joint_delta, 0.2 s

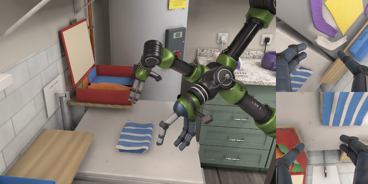R joints -28 27 91 -47 -111 -80, 628 -38 166, 34 4 -94, -8 100 1, 80, tips 0 -49 146, 12 48 147, -12 48 147. L joints -1 -13 139 -41 -69 -145, 463 324 194, 36 31 -88, 68 56 47, 69, tips 0 43 145, 12 -42 147, -12 -43 147. Torso joints 670. Base. Camera 488 916 628, 11 -90 -42, -99 -13 1

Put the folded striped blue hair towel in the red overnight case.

R456516443513483577498t500502500i500498500m500498500 L500500500500500500501t500500500i500500500m500500500 B500500500
